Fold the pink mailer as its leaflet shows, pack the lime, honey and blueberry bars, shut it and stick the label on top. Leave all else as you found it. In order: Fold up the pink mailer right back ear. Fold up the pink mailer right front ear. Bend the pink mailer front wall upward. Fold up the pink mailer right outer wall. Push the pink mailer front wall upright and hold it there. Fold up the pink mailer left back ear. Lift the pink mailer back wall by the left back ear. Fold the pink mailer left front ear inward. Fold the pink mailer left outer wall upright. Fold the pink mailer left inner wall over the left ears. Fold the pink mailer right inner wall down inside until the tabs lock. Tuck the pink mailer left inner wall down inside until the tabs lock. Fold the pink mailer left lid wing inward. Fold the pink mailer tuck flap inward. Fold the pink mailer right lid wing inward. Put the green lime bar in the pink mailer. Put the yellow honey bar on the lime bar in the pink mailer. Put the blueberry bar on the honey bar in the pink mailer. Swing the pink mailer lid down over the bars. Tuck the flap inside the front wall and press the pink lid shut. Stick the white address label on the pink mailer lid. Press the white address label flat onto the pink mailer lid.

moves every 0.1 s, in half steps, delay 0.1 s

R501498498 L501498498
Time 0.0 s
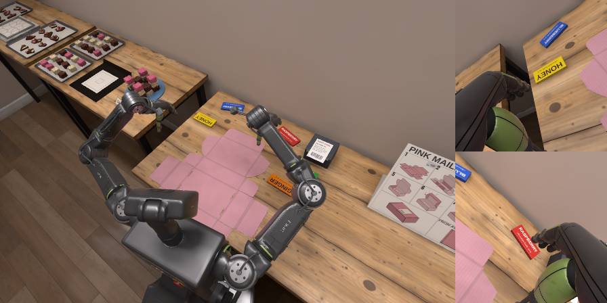C553 R522706429500600500548499588096t515488623i521606624m504606625r487607622l472604602e549691349 L415707451500600499453499412096t515512623i521394624m504394625r487393622l472396602e346703408

R502496496 L501494498
R502488496e500490500 L502486496e500490500
R502476496e500480500 L502476496e498478499
R501466498e500468500 L500468496e498468499
R501460498e500462500 L499460497e498462499
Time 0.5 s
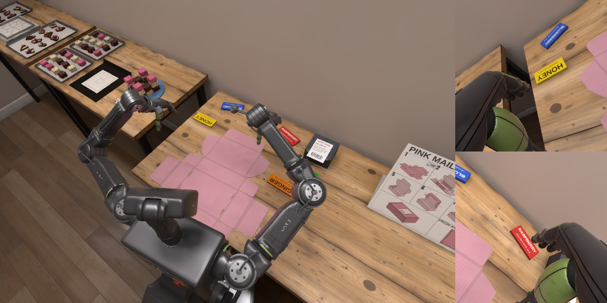C553 R522704428501600500548499588096t515488623i521606624m504606625r487607622l472604602e548689349 L415705451500600499453499412096t515512623i521394624m504394625r487393622l472396602e346700408

R499452497e497456501 L501450498e502456501
R500448496e497454501 L502446496e505456504
R502450496e497454501 L502450496e503458504
R501454498e499456502 L501454498e500458500
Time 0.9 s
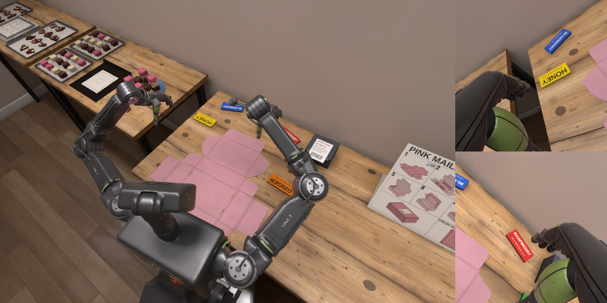C553 R522694428501600500548500588096t515488623i521606624m504606625r487607622l472604602e548679349 L415695451500600499453499412096t515512623i521394624m504394625r487393622l472396602e347691408

R501454498e499456502 L501454498e500456500
R500454496e500456500 L499454497e498456499
R500454496e500456500 L500454496e498456499
R502452496e499456502 L502450496e502454501
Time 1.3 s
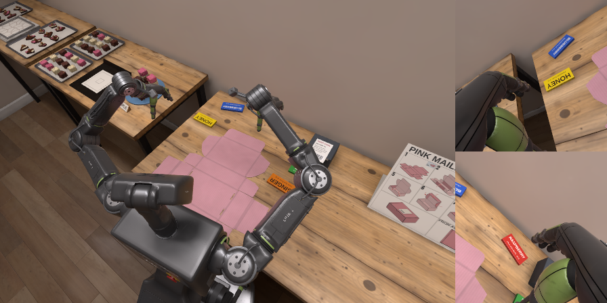C553 R522684429500600500548499588096t515488623i521606624m504606625r487607622l472604602e548669349 L415685451500600499453499412096t515512623i521394624m504394625r487393622l472396602e347682408

R502452496e499454502 L502450496e502454501
R501454498e500454500 L502452496e500456500
R501454498e500456500 L501454498e498456499
R500450496e499454502 L501452498e500454500
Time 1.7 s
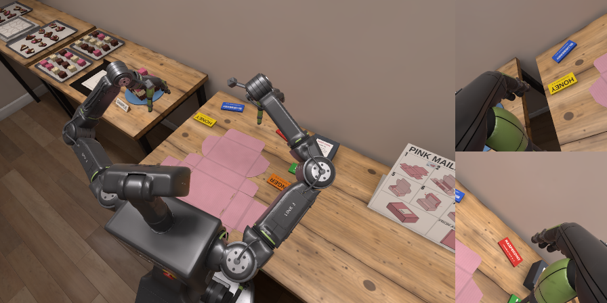C553 R522674429501600500548500588096t515488623i521606624m504606625r487607622l472604602e548659349 L415675451500600499453499412096t515512623i521394624m504394625r487393622l472396602e347672408

R500454496e500456500 L500454496e500456500
R502454496e499456502 L500452496e500456500
R502454496e499456502 L502454496e500456500
R502452496e499454502 L502452496e500454500
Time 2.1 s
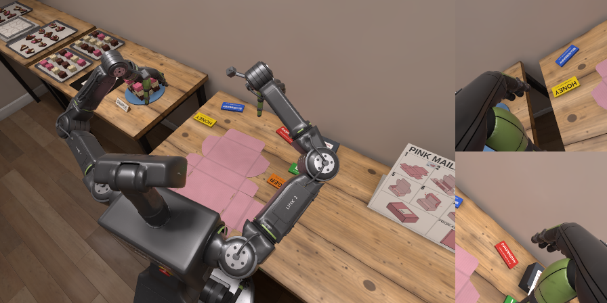C553 R522664429501600500548499588096t515488623i521606624m504606625r487607622l472604602e548650349 L415665451500600499453499412096t515512623i521394624m504394625r487393622l472396602e347662408

R501452498e499454502 L502452496e500454500
R502454496e499456502 L499452497e500456500
R500458496e500460500 L499458497e498458499
R500468496e502466501 L502466496e496462498
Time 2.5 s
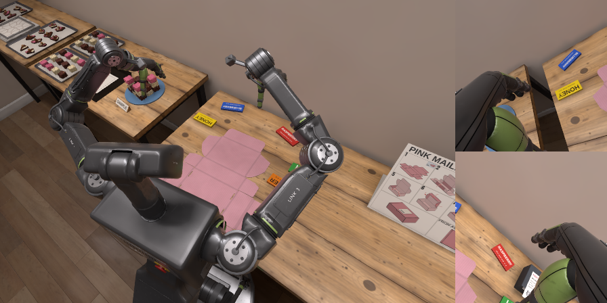C553 R522654429501600500548499588096t515488623i521606624m504606625r487607622l472604602e548640349 L415655451500600499453499412096t515512623i521394624m504394625r487393622l472396602e347652408

R500478496e502476501 L502476496e496474498
R502488496e500488500 L502486496e497486501
R502496496
hold
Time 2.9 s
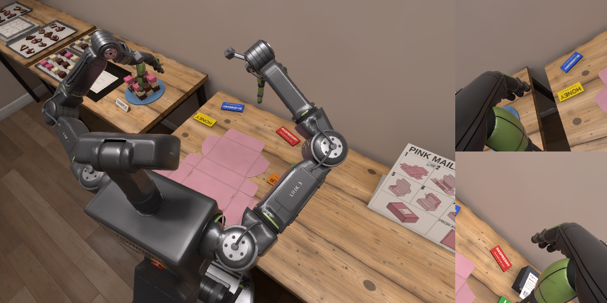C553 R522649429501600500548499588096t515488623i521606624m504606625r487607622l472604602e549634349 L415651452500600499453499412096t515512623i521394624m504394625r487393622l472396602e346646408

hold
hold
hold
B496501499
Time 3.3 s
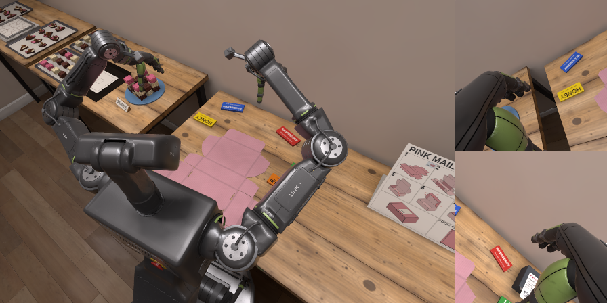C553 R522649429501600500548499588096t515488623i521606624m504606625r487607622l472604602e549634349 L415650451500600499453499412096t515512623i521394624m504394625r487393622l472396602e346646408

B487504497
B474508495
B462511493
B451514491
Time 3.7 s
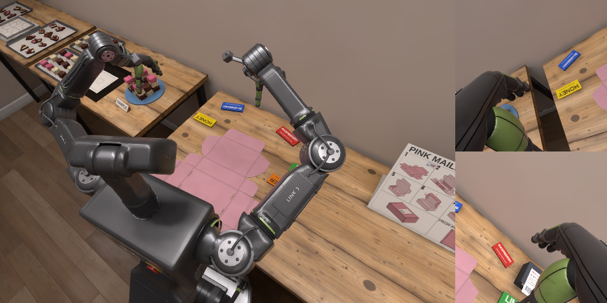C553 R520650425500600500548500588096t515488623i521606624m504606625r487607622l472604602e545634344 L414651449500600498452498412096t515512623i521394624m504394625r487393622l472396602e343646404

B445516489
B441518488
B441518488
L506502505 B444517489
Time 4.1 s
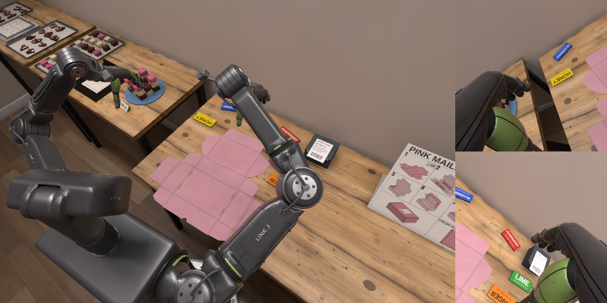C553 R502649400501600501551499586096t515488623i521606624m504606625r487607622l472604602e529634323 L397650428500600499449500414096t515512623i521394624m504394625r487393622l472396602e328646390

B449515490
B458513492
B468509494
B480506496
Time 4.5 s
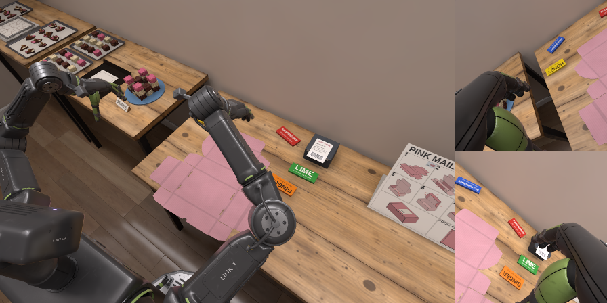C553 R489649384501600501554499584096t515488623i521606624m504606625r487607622l472604602e512634305 L385650414500600499447500415096t515512623i521394624m504394625r487393622l472396602e315646377

hold
hold
hold
hold
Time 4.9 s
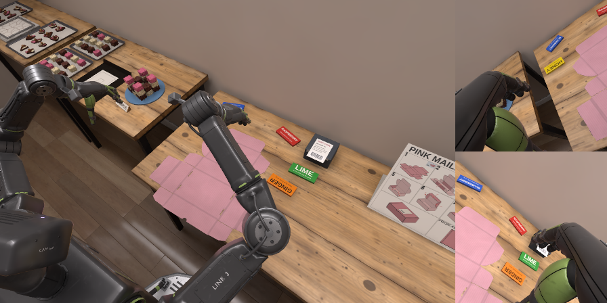C553 R488649381501600501554499584096t515488623i521606624m504606625r487607622l472604602e509634300 L383650412500600499446500416096t515512623i521394624m504394625r487393622l472396602e312646375

hold
hold
hold
hold
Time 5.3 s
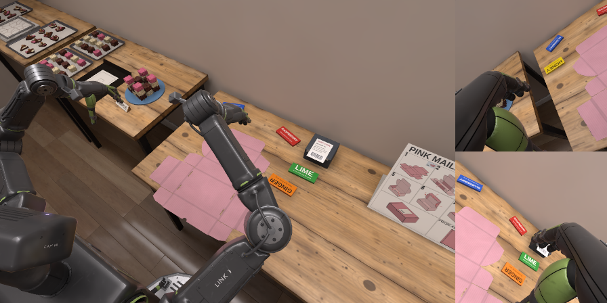C553 R488649381501600500554499584096t515488623i521606624m504606625r487607622l472604602e509634300 L383650412500600499446499416096t515512623i521394624m504394625r487393622l472396602e311646374

hold
hold
hold
R498498495 L498496495
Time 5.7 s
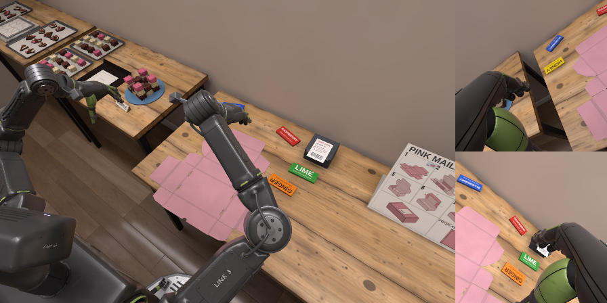C553 R488649382500600500554500584096t515488623i521606624m504606625r487607622l472604602e509634300 L384650413500600499446499416096t515512623i521394624m504394625r487393622l472396602e311646374

R495500496501502503500
R495506497502504510500
R493510501502506514500e503506499
R490516502503508517500e504502497
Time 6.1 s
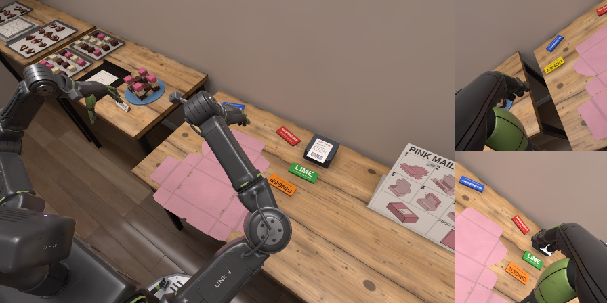C553 R487651382496600501556501583096t515488623i521606624m504606625r487607622l472604602e509635300 L383650412500600499446499416096t515512623i521394624m504394625r487393622l472396602e311646374

R488518503503510521500e504504497
R483522503501512525500e503508499
R480524504501514530500e504514500
R478526505502518532500e506512496
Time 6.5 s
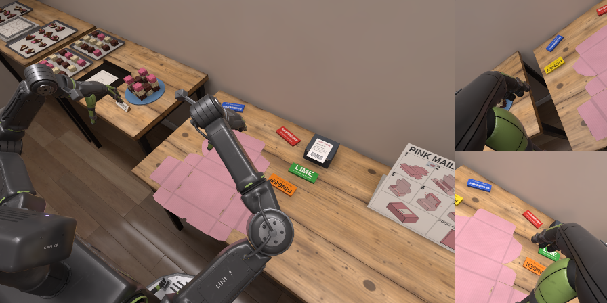C553 R483655384479598503562510578096t515488623i521606624m504606625r487607622l472604602e510636299 L384650413500600499446499416096t515512623i521394624m504394625r487393622l472396602e311646374

R476530504500522538500e507512495
R474530503498524541500e507514495
R472530502497528547500e509518495
R471532504495532551500e510520494
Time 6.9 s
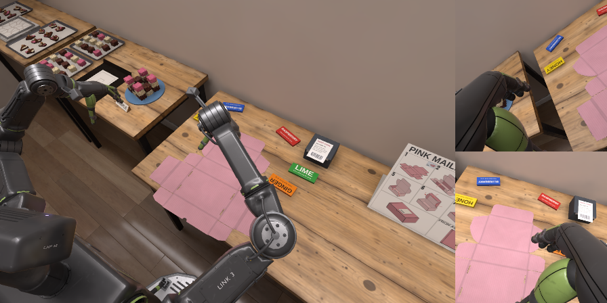C553 R476662385453588509568529567096t515488623i521606624m504606625r487607622l472604602e512639298 L384650413500600499446499416096t515512623i521394624m504394625r487393622l472396602e311646374

R471532504492536554500e510520494
R472530502488542557500e510522494
R474528503484546561500e510524494
R476524504480548564500e510520489
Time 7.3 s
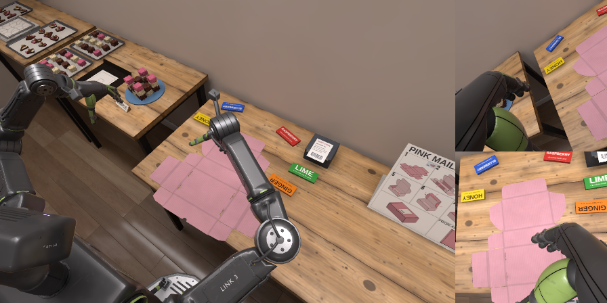C553 R469668387425563522565562544096t515488623i521606624m504606625r487607622l472604602e514643296 L384650413500600499446499416096t515512623i521394624m504394625r487393622l472396602e311646374

R477522507478552569500e511520487
R473512514474554576500e508522493
R470492525476556586500e506518492
R467468537485552586500e502518501
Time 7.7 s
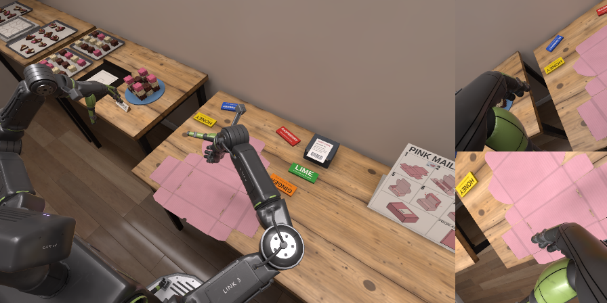C553 R462670392415522547531595510096t515488623i521606624m504606625r487607622l472604602e516648294 L384650413500600499446499416096t515512623i521394624m504394625r487393622l472396602e311646374

R467440546498542579500e497510505
R473414551508536571500e494496508
R484412552513536566500e491498514
R495404551515536565500e490500515
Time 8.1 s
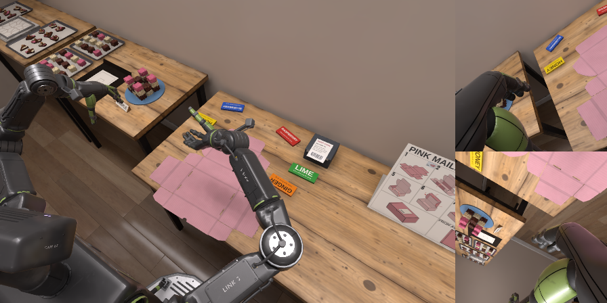C553 R457655404434477572476597509096t515488623i521606624m504606625r487607622l472604602e516649294 L384650413500600499446499416096t515512623i521394624m504394625r487393622l472396602e311646374

R513410546513536564500e490498517
R528422543512538563500e490494511
R543432539507542563500
R555444533504544562500
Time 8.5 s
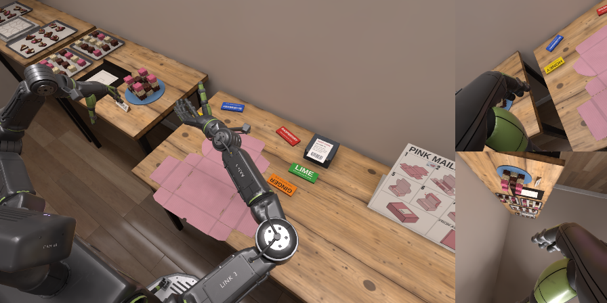C553 R462636415476447582439573530096t515488623i521606624m504606625r487607622l472604602e514648297 L384651413500600499446499416096t515512623i521394624m504394625r487393622l472396602e311646374

R563456526504544562500
R572476521499546562500
R578494513496548558500e488496516
R578508504495550557500
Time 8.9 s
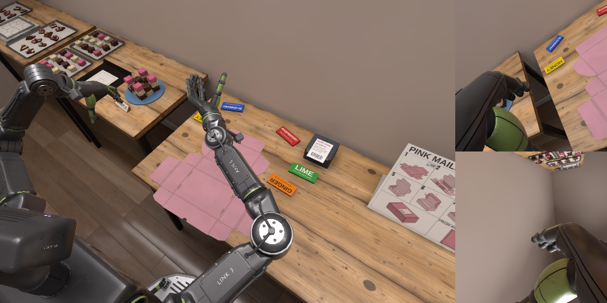C553 R479629421529448580426541554096t515488623i521606624m504606625r487607622l472604602e512646300 L384650413500600499446499416096t515512623i521394624m504394625r487393622l472396602e312646374

R578524495492550554500
R574536485489550550500e489498513
R570548474488550548500e487490514
R568560464483552545500
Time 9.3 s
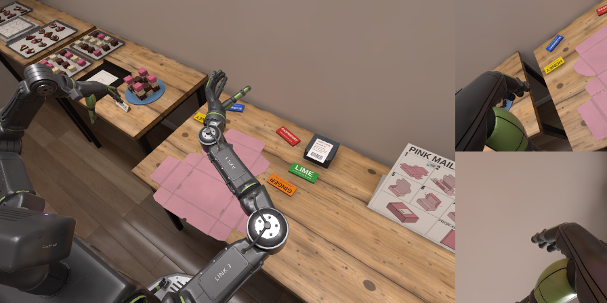C553 R497636419573473563440517578096t515488623i521606624m504606625r487607622l472604602e510646302 L384650413500600499446499416096t515512623i521394624m504394625r487393622l472396602e311646374

R577584451474554545500
R583608438464550543500
R586630433456540541500
R580630432455526538500
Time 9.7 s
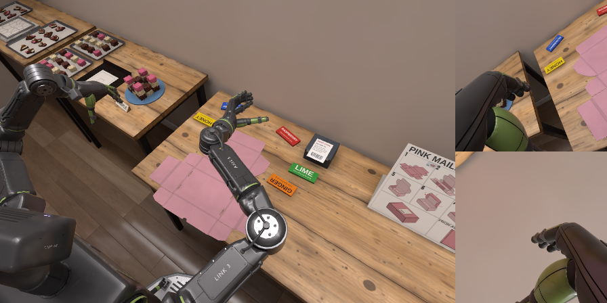C553 R515659407594511532467521592096t515488623i521606624m504606625r487607622l472604602e510647303 L384650413500600499446499416096t515512623i521394624m504394625r487393622l472396602e312646374

R571628432455516538500
R557618432459508538500
R543608434465504536500
R533596436470504534500
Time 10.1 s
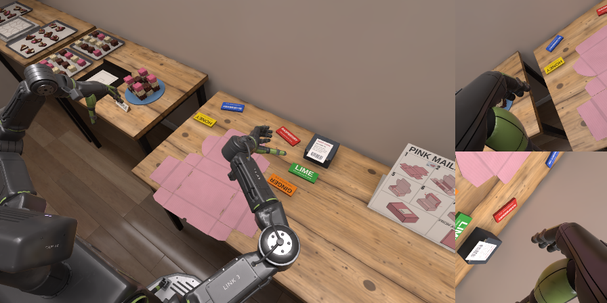C553 R529688392589545512468541585096t515488623i521606624m504606625r487607622l472604602e516654296 L384650413500600499446499416096t515512623i521394624m504394625r487393622l472396602e312646374

R526588437475502534500
R520574441478500532500
R516564443481500531500
R512554448484500528500
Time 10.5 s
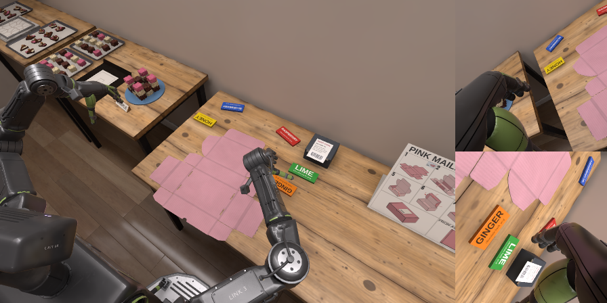C553 R533707378575566501457547577096t515488623i521606624m504606625r487607622l472604602e520661288 L384650413500600499446499416096t515512623i521394624m504394625r487393622l472396602e311646374

R508546455489500523500
R506538461491500522500
R503530466493500519500
R500524471495500515500
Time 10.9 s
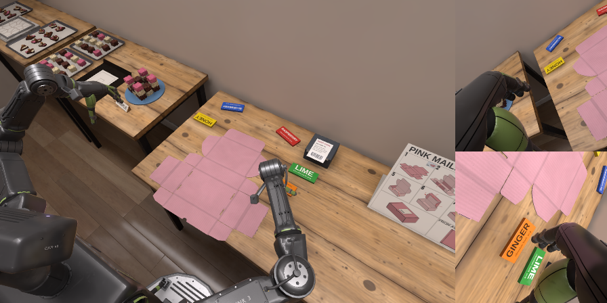C553 R534718369561579495449545573096t515488623i521606624m504606625r487607622l472604602e522665282 L384650413500600499446499416096t515512623i521394624m504394625r487393622l472396602e311646374

R501518476497500512500
R502512483496500509500
R501506489497500505500
hold
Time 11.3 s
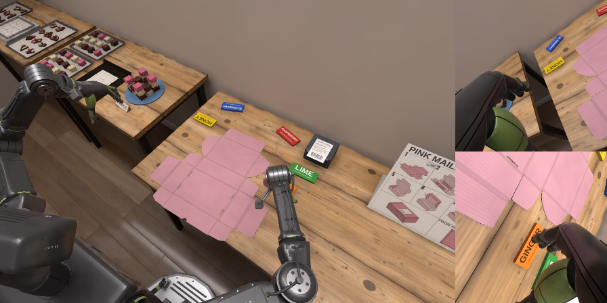C553 R534722365555583492445543572096t515488623i521606624m504606625r487607622l472604602e523667279 L384650412500600499446499416096t515512623i521394624m504394625r487393622l472396602e312646374

hold
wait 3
R498496495
hold
hold
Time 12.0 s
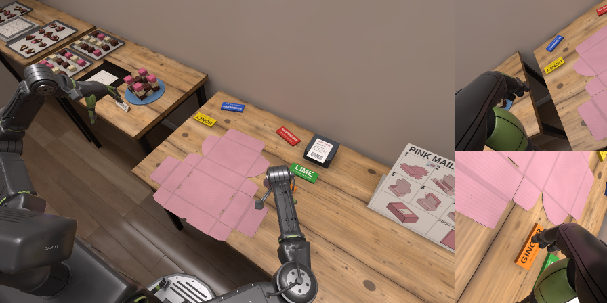C553 R534722364555583492445543572096t515488623i521606624m504606625r487607622l472604602e523667278 L384650413500600499446499416096t515512623i521394624m504394625r487393622l472396602e312646374

hold
L530526492500516500500t500489501i500511501m500512500r500512500l500509505
L560556487500532500500
R501498498 L571570486500538500500t500487501i500513501m500512500r500512500l501509504
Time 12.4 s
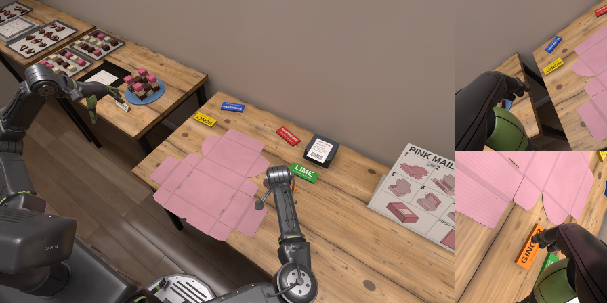C553 R534722364555583492445543572096t515488623i521606624m504606625r487607622l472604602e524667278 L386652412500600499442499418096t515510624i521397625m504396625r488396622l472397603e312647375

L570568487502538501500t500488500i500511500m500512500r500512500l501509503
L570566487502538501500t500488500i500511500m500512500r500512500l500508502e525514517
L570566485500540500500t500488500i500510500m500512500r500512500l500510502
L568566484500538500500t500497500i500501500m500501500r500505500l500506501
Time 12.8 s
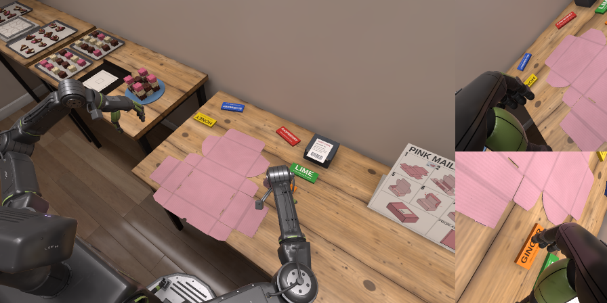C553 R534722364555583492445543572096t515488623i521606624m504606625r487607622l472604602e523667278 L402668410499600499422499438065t515493624i521414626m504413625r488413622l473410608e316651378

L569568486500538500500t501484498i500507499m500504499r500505500l500506500
L569566486501538498500t500497500i500504500m500503500
L569566486501538498500t500501500i500501500m500502500
L570566485500538500500t500489498i500508499m500506499
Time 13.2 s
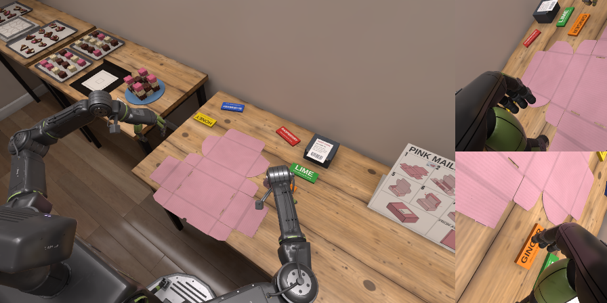C553 R534722364555583492445543572096t515488623i521606624m504606625r487607622l472604602e524667278 L417683407499600499407499463045t516481624i521421625m504419625r488420622l472419609e324657382

L569564486500538500500t500502500i500501500m500501500
L569564486500538500500m500501500
L569568486502538501500
L567566486503536499500
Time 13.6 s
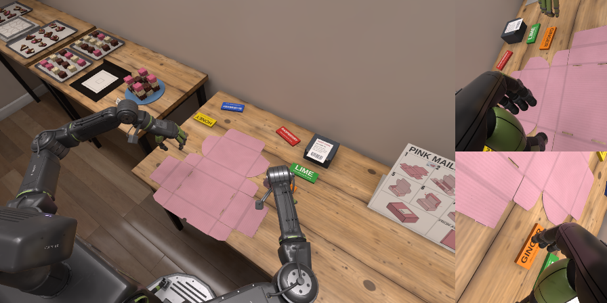C553 R534722364555583492445543572096t515488623i521606624m504606625r487607622l472604602e524667278 L432698404498600499400498492044t515482624i521423625m504422625r488421622l472419609e337664386

L567566486501536498500t500501500
L562572486500538500500e577532502
L554576488500538500500e575532496
L539584492501538498500e566536492
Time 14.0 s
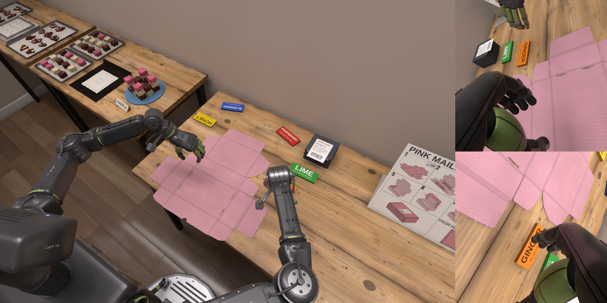C553 R534722364555583492445543572096t515488623i521606624m504606625r487607622l472604602e524667278 L447713402498600500402498520048t515485624i521422625m504422625r488421622l472419609e353671388

L523586493501538498500e560544487
L508576497502532501500e545540484
L501560498502526501500e533524487
L498530499501514498500
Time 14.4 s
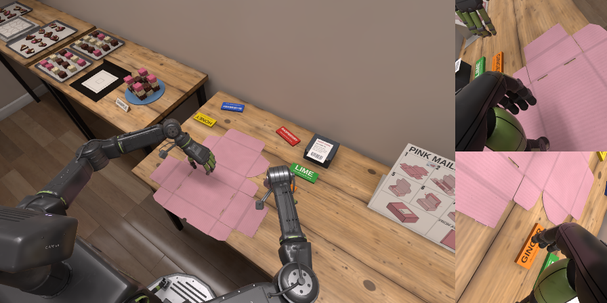C553 R534722364554583492445543572096t515488623i521606624m504606625r487607622l472604602e524667278 L453732401498600501411498546048t515485624i521422625m504422625r488421622l472419609e365680385

L498508499
hold
hold
hold
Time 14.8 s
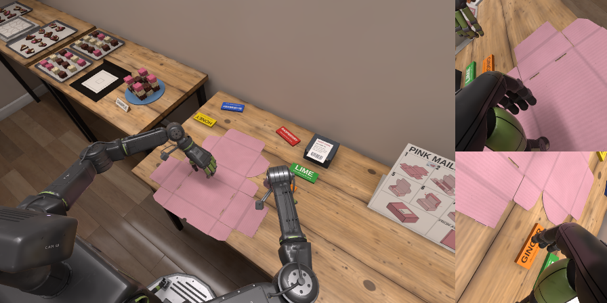C553 R534722364555583492445543572096t515488623i521606624m504606625r487607622l472604602e524667278 L453736401499600501414499551048t515485624i521422625m504422625r488421622l472419609e367681384

hold
L496496498
R496498500 L495494497
hold
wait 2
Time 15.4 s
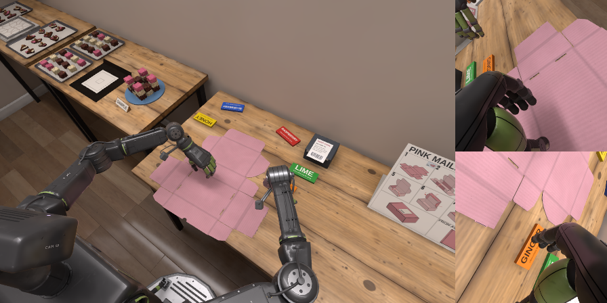C553 R534722364555583492445543572096t515488623i521606624m504606625r487607622l472604602e523667278 L453736401499600501414499551048t515485624i521422625m504422625r488421622l472419609e366681385

Rt505503501i500503499
Rt534524502i501513494m500508499r500503499
Rt557554489i503522488m500522495r499512496l498504497
Rt554580469i505532477m500535486r497525488l494507495
Rt517589453i505526479m500532483r496528483l491513489
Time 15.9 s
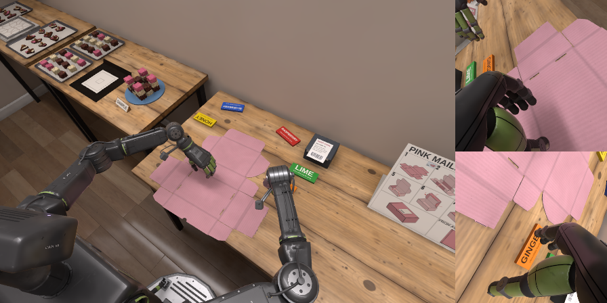C553 R534722364554583492445543572085t561521621i523621617m504621623r487614619l471605602e523667278 L453736401499600501414499551048t515485624i521422625m504422625r488421622l472419609e366681385

Rt486568460i503516485m501521486l490516486
Ri501505494m501511491r498510492l493511489
Rt489512492i500503496m500506495r499508492l496506493
Rt493505498m500505495r499506493l499503496
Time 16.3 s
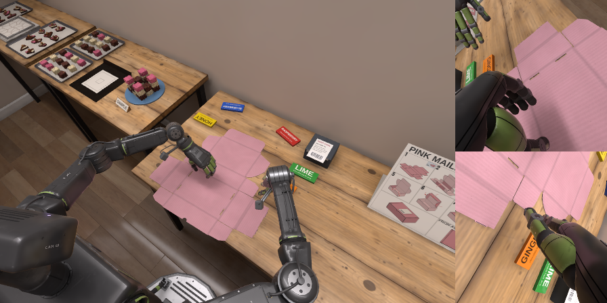C553 R534722364554583492445543572029t561601576i526640602m505649606r483639603l461618591e523667278 L453736401499600501414499551048t515485624i521422625m504422625r488421622l472419609e366681385

Rl499504494 Le506510496
Rt496502500 Le510526489
Rt498501500 Le512536484
Le515536483
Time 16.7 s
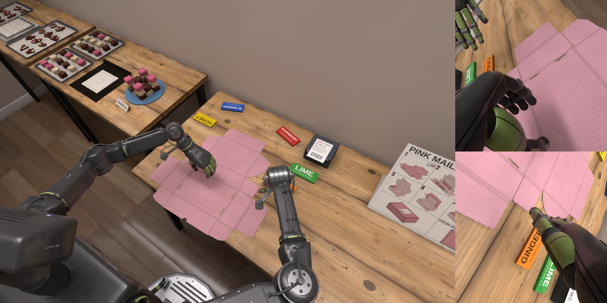C553 R534722364554583492445543572028t556604575i526640601m504653602r482644597l461620589e523667278 L453736401499600501414499551048t515485624i521422625m504422625r488421622l472419609e367684384

Rt501500500r500500501 Le516536481
Le518534480
Le521532479
Rt499500500 Le524532478
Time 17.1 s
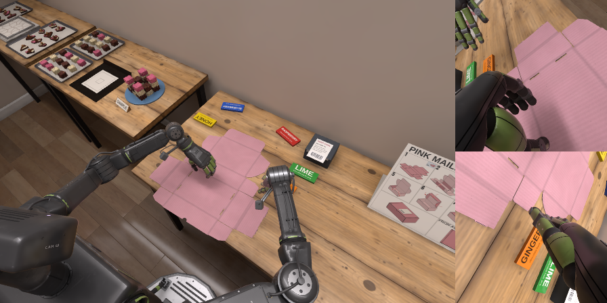C553 R534722364554583492445543572028t557603575i526640601m504653602r482645598l461620588e523667278 L453736401499600501414499551048t515485624i521422625m504422625r488421622l472419609e369691380

Rt498501500 Le523526480
Rr500500499
Rt500501500
Rt500500499
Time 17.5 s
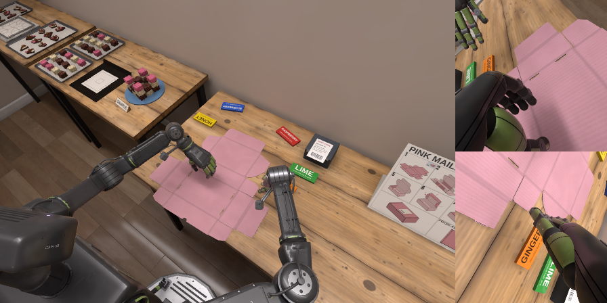C553 R534722364554584492445542572028t556604575i526640601m504653602r483644598l461620588e523667278 L453736401499600501414499551048t515485624i521422625m504422625r488421622l472419609e372697376

Rt501500500r500501500
Rt499500500
R496514498 L496510498
R493558501 L497540496
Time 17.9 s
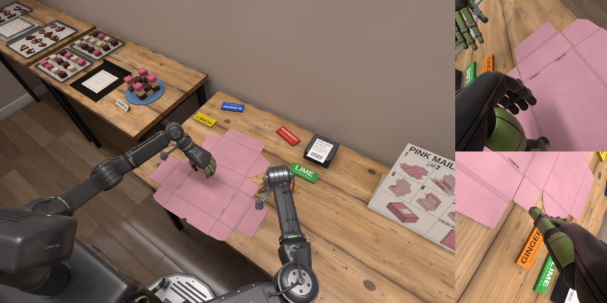C553 R534722364555583492445542572028t557603574i526640601m504653602r482645597l461621588e523667278 L453736401499600501414499551048t515485624i521422625m504422625r488421622l472419609e372697376

R488596503t498501500 L498566495499500502500
R488610503501500503500t498501500e483546516 L498576495
R488592503 L499570497
R493546501t501500500 L496554498
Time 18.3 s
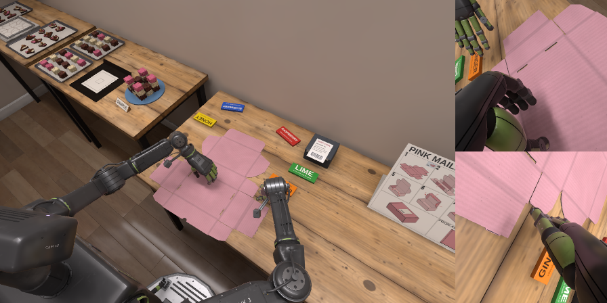C553 R532743365554584492445542572027t555604574i526640601m504653602r482645598l461621588e521675280 L453750400498600500414498551048t515485624i521422625m504422625r488421622l472419609e373700373

R495510497501500498500t501500500 L496536498
hold
Rt501500500 L494514499
Rt499500500 Li500498500
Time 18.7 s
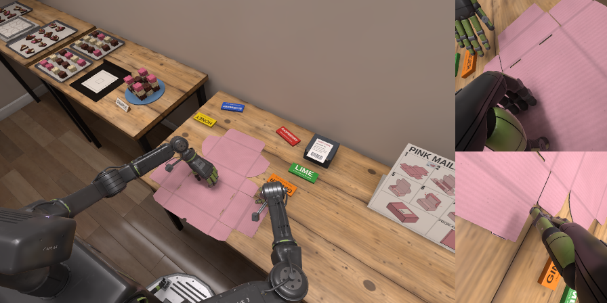C553 R531746365554584492445542572028t556604574i526640601m504653602r482645598l461621588e520677280 L453755400499600501414499551047t515485624i521423625m504422625r488421622l472419609e375702371

Rt499500500 Li500497501
R499498502t497501500 Lm500499501
Rt500500501 Li500496501
Rt499500500 L494518499
Rt502499500 L494524499
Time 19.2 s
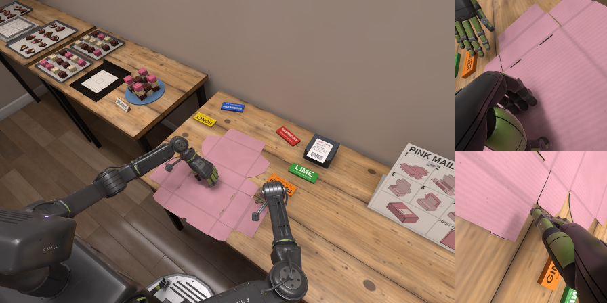C553 R532746365554584492445542572028t555604574i526640601m504653602r482645598l461621588e520677281 L453755400500600500414500551047t515485624i521424625m504422625r488421622l472419609e375702371

L494528499i499495501
Rt499501500 L494530499m499498501
L494532499i499494501
Li499493501
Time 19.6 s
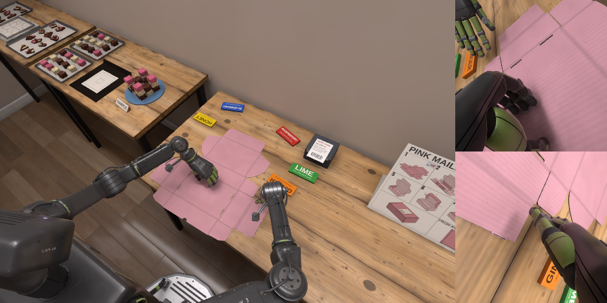C553 R531746365554584493445542572028t556604574i526640601m504653602r482645598l461621588e520677281 L453755400500600500414500551047t515486624i521424625m504423625r488421622l472419609e376702371

Lm499497501
Lt499498501i499492501
Li499491501
Li498491501
Li498491501m500497501
R501508503 L494534499i498490501
